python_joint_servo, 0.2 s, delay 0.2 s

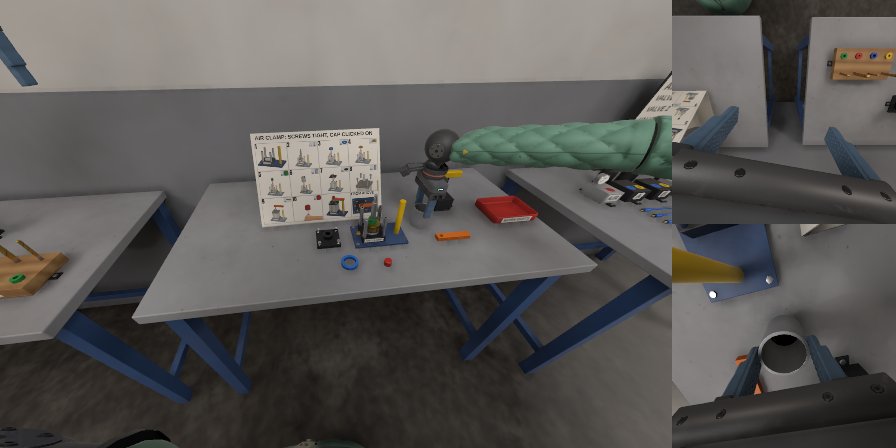R joints 107 45 -113 105 -82 76 -46, 767 -213 66, 0 0 -100, 97 23 0, 57. L joints 12 121 2 100 123 -98 10, 546 656 448, 0 0 -100, 0 100 0, 110. Torso joints 579. Base. Camera 144 11 508, 76 8 -65, 10 -99 0
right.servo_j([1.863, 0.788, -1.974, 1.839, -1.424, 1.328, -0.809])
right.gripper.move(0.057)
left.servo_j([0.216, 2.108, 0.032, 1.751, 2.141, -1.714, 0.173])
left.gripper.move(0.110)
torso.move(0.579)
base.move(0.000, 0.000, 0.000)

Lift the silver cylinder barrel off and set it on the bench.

right.gripper.move(0.074)
